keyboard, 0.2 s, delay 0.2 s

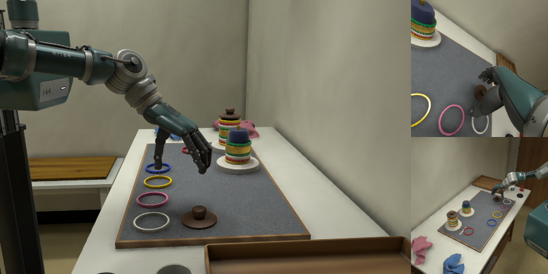R -53 253 690, 1 100 -2, 99 -2 -13, 83, tips 15 -2 125, 21 96 125, 4 96 126, -12 96 122, -27 96 106. Camera 361, 0 27 96, 100 0 0

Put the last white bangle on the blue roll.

> a21 f15 s32 e5
